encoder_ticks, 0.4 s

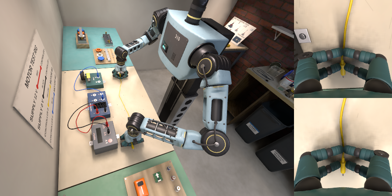R joints -20 44 -14 122 35 -85 40, 296 -272 -7, 1 3 -100, 99 -16 0, 0, tips 19 -6 110, 19 8 110, -19 12 108, -19 -12 108. L joints 11 54 -42 110 48 -79 38, 358 257 -8, -1 -3 -100, -100 6 1, 0, tips 19 6 108, 19 -6 108, -19 -11 108, -19 10 108. Torso joints 766. Base. Camera 503 524 703, -36 -57 -74, -92 35 18
1819,2547,1891,3433,2446,1078,2503,0,19,-6,110,19,8,110,-19,12,108,-19,-12,108,2168,2657,1570,3302,2592,1144,2477,0,19,6,108,19,-6,108,-19,-11,108,-19,10,108,766,0,0,2048

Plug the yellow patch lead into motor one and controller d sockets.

1820,2546,1888,3428,2444,1080,2502,0,19,9,94,19,-15,85,-19,-10,88,-19,11,87,2169,2657,1570,3302,2593,1144,2477,0,19,-9,93,19,14,85,-19,12,85,-19,-12,85,765,0,0,2048
